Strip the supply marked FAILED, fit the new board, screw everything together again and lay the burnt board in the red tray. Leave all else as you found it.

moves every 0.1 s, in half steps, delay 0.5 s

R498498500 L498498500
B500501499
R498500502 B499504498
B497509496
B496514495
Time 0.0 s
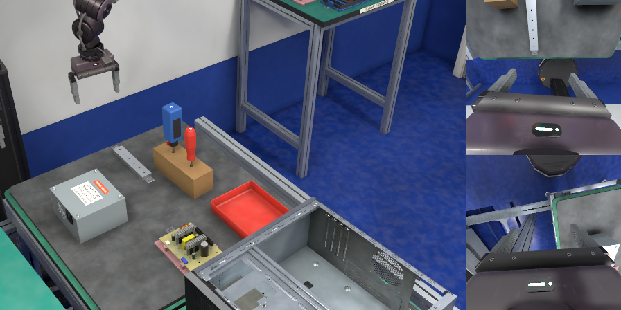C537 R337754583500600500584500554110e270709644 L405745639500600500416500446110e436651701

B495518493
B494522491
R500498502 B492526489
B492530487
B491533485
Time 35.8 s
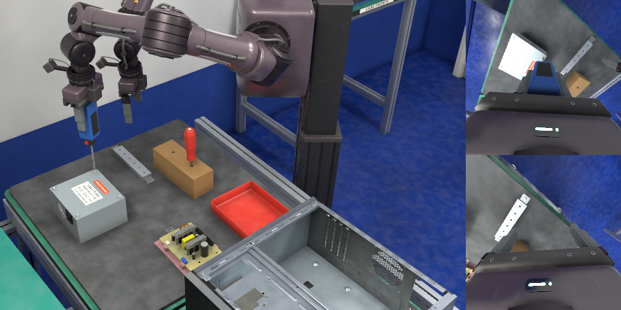C537 R428767655500600500512500599110e452665717 L409735589499600500543500590042e469647546

L429492443498470500500
L427494443498470502500
L435496449498472502500
L455500463500480502500
L474504478500486502500
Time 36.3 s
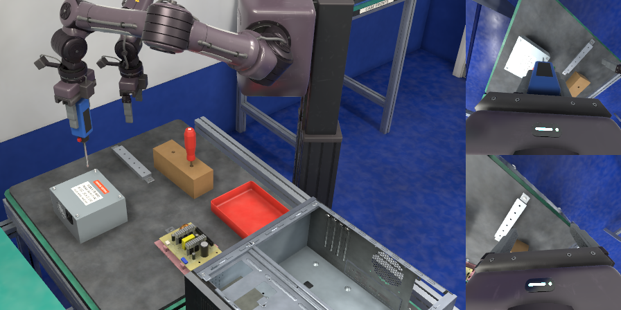C537 R428767655500600500512500599110e452665717 L401730583499600500534500594042e468645549

L490502488
L500498498
hold
hold
hold
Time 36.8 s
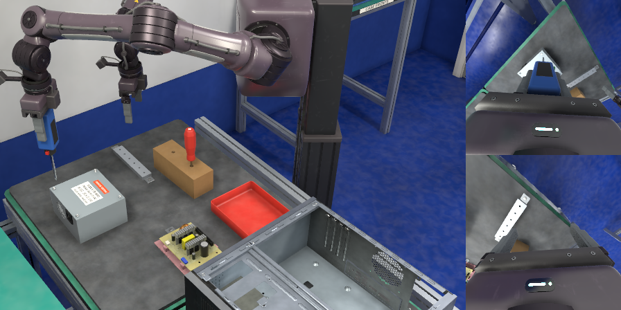C537 R428767655500600500512500599110e452665717 L386731571499600500513500599042e461650557

hold
hold
hold
hold
hold
hold
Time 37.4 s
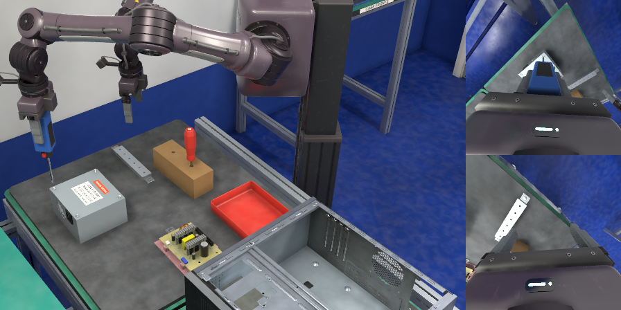C537 R428767655500600500512500599110e452665717 L385731570499600500512500599042e460651557

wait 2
L504510502
L504522502
L504524502
L502518500
L504516500
L504514502
L504514502
L502514500
hold
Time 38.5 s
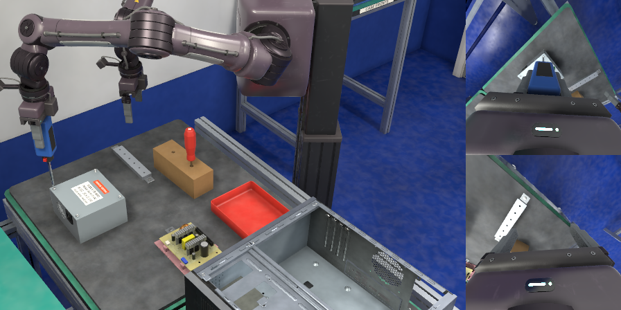C537 R428767655500600500512500599110e452665717 L385736570499600500512500599042e460653556

hold
hold
L504512500
Le498504502
hold
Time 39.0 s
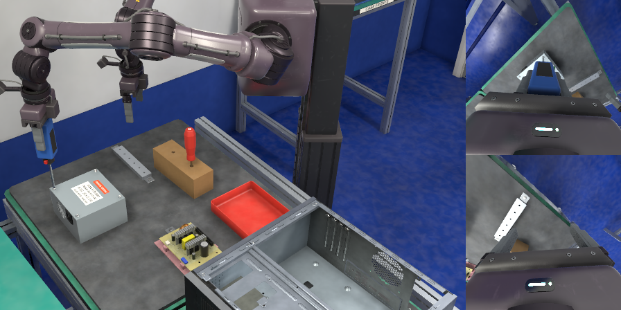C537 R429767655500600500512500599110e452665717 L385736570499600499512501599042e459654557

hold
L502512500
hold
hold
hold
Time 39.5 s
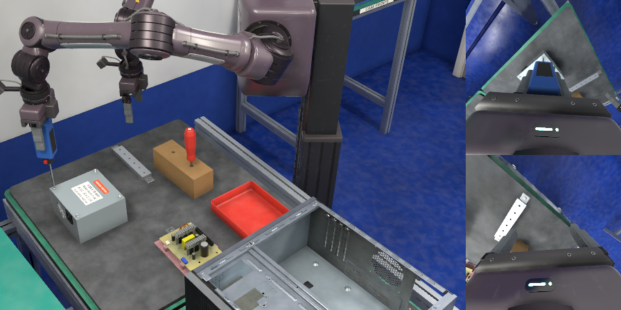C537 R428767655500600500512500599110e452665717 L385736570499600500512501599042e459653557

hold
hold
L502512500
hold
hold
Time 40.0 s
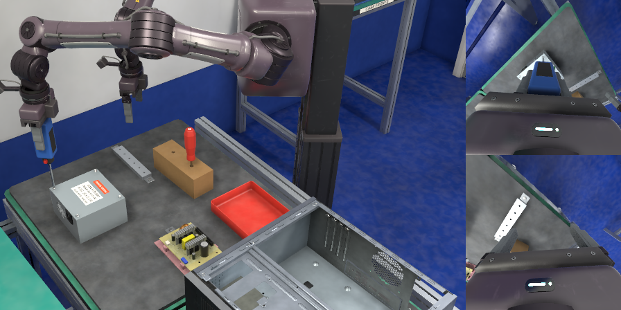C537 R428767655500600500512500599110e452665717 L385736570499600500512501599042e459653557

hold
hold
hold
hold
hold
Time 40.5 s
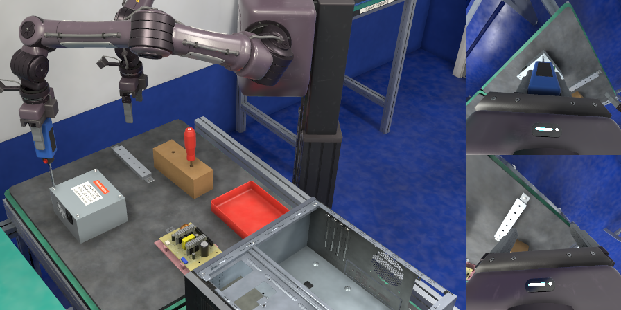C537 R428767655500600500512500599110e452665717 L385736570499600500512500599042e459653557

hold
hold
hold
hold
hold
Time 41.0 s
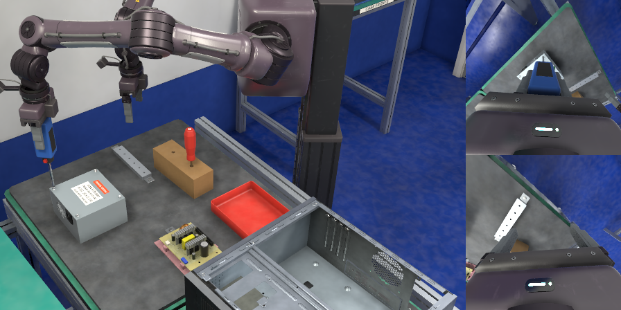C537 R428767655500600500512500599110e452665717 L385736570499600500512501599042e459653557

hold
hold
hold
hold
hold
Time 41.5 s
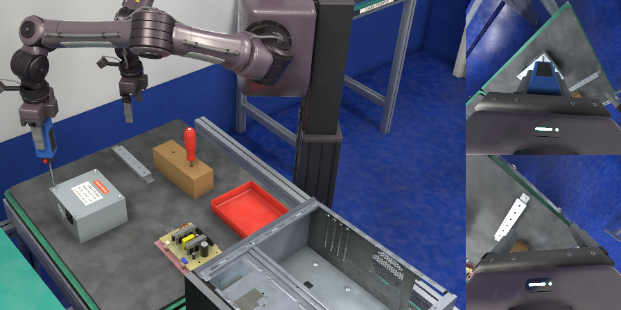C537 R428767655500600500512500599110e452665717 L385736570499600500512501599042e459653557

hold
hold
hold
hold
hold
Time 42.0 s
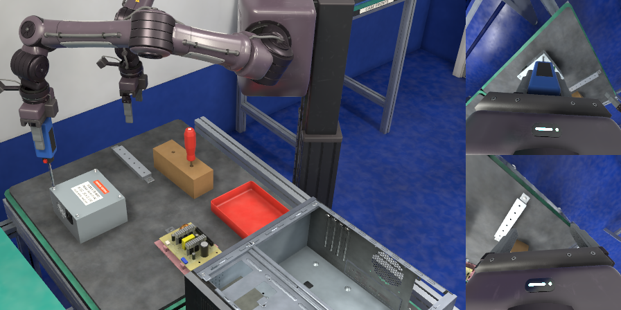C537 R428767655500600500512500599110e452665717 L385736570499600500512501599042e459653557

L504506500
L504498500502502500500
L504496500502510500500
L504494500500516500500
L506482500500512502500
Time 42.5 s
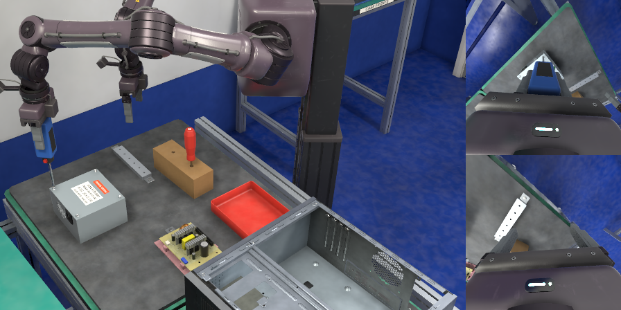C537 R428767655500600500512500599110e452665717 L385736570499600500512501599042e459653557

L508472498
L522474480500498500500
L537482461500496500500
L551486437500494500500e537484449
L563488421500492500500
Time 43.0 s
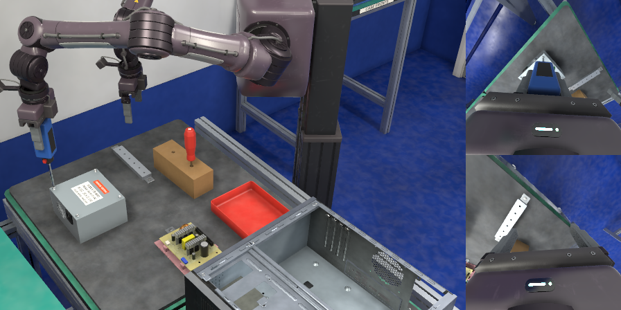C537 R428767655500600500512500599110e452665717 L385735570499600500520500598042e460652556

L565492419500492500500
L561496429500494498500
L545500449498494498500
L528502470
L514500490
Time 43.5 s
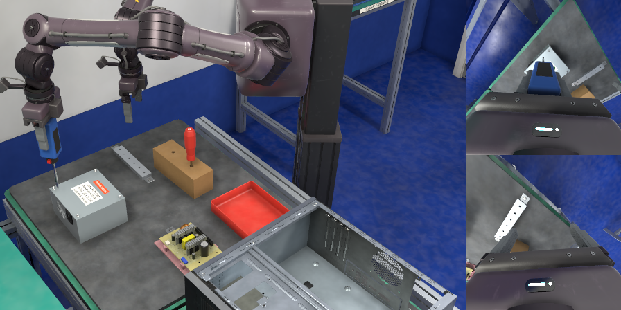C537 R428767655500600500512500599110e452665717 L393731559498600500517500599042e470648543

hold
L502496502
hold
hold
L504496502
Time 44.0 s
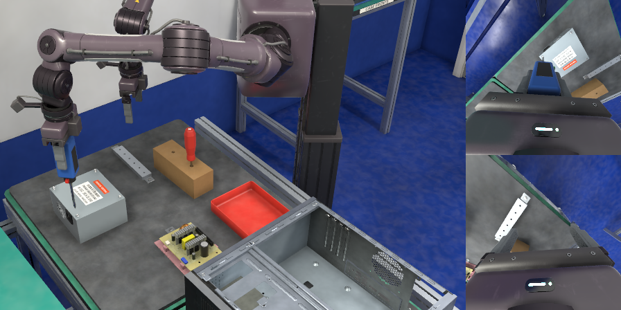C537 R428767655500600500512500599110e452665717 L405731544499600500512500599042e479649533

hold
hold
hold
hold
hold
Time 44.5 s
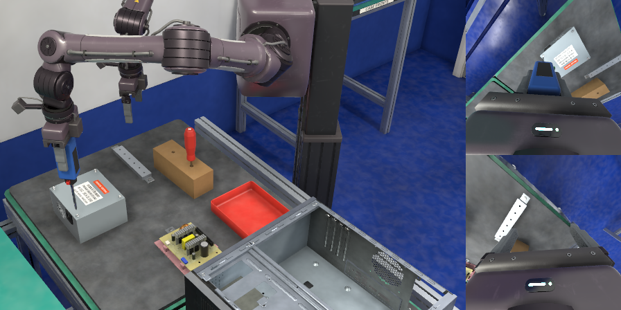C537 R428767655500600500512500599110e452665717 L405731544499600500512500599042e479649533

hold
L502508502500500502500
L502520502
L504522502
L504518502
L504516504e490504506
L502514504e490504506
L502514502e492506504
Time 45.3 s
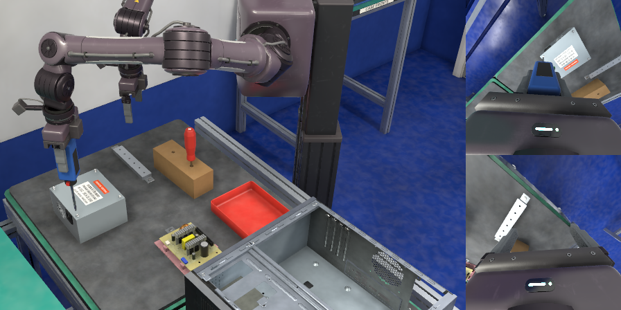C537 R428767655500600500512500599110e452665717 L405734544498600500512500599042e479650532

hold
hold
hold
hold
L502514500502500502500
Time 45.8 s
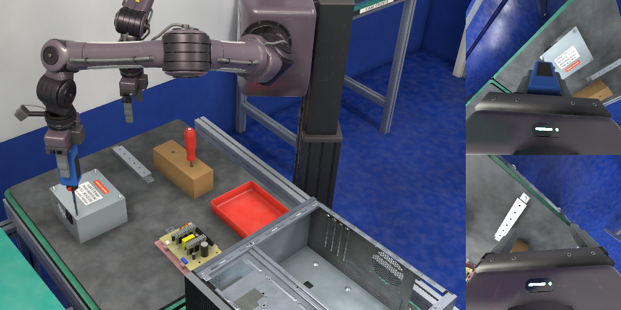C537 R429767655500600500512500599110e452665717 L406736545498600499512501599042e479650533

hold
L502514500
hold
L502514500
L502514500
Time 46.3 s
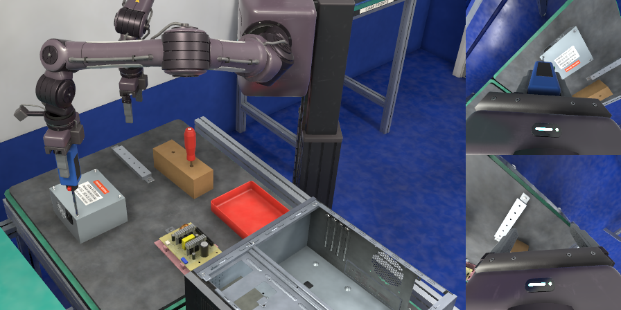C537 R429767655500600500512500599110e452665717 L405736544499600499512501599042e478650533

hold
L502514500
hold
L502514500
hold
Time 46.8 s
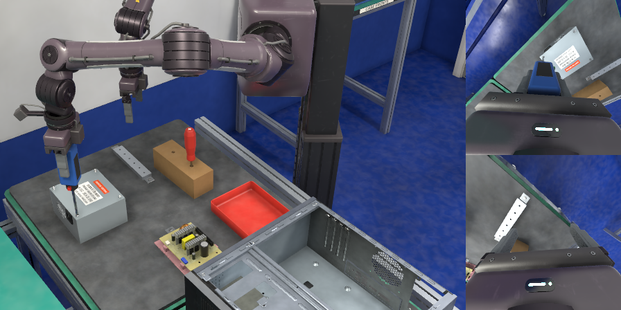C537 R428767655500600500512500599110e452665717 L405736544499600500512501599042e478650533

L502514500
hold
L502514500
hold
hold
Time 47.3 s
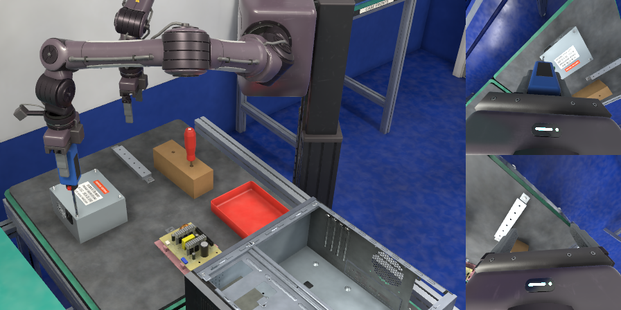C537 R428767655500600500512500599110e452665717 L405736544499600500512501599042e478650533

hold
hold
hold
hold
hold
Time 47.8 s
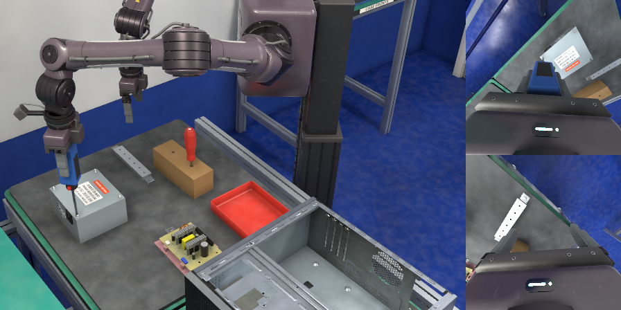C537 R428767655500600500512500599110e452665717 L405736544499600500512500599042e478650533

hold
hold
hold
hold
hold
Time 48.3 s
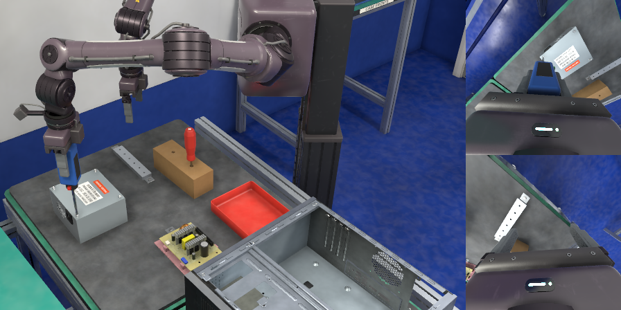C537 R428767655500600500512500599110e452665717 L405736544499600500512500599042e479650533

hold
hold
hold
hold
hold
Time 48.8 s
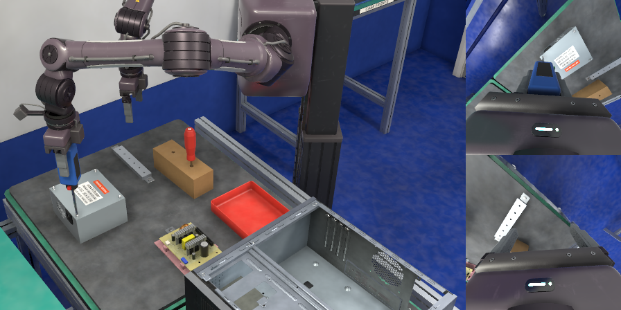C537 R428767655500600500512500599110e452665717 L405736544499600500512500599042e479650533

hold
hold
hold
L502506500
L504498502
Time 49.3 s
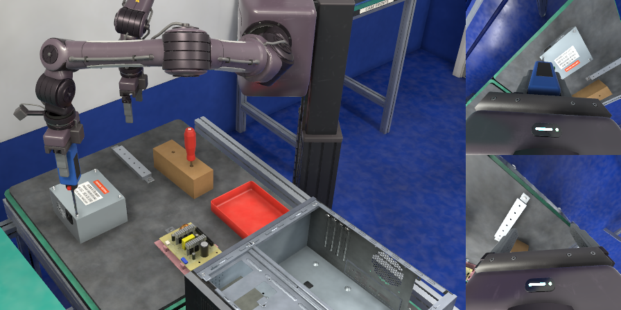C537 R428767655500600500512500599110e452665717 L405736544499600500512500599042e479650533

L502496502500510502500
L504492502500518502500
L504482504500512502500
L508474506
L524474518500504500500
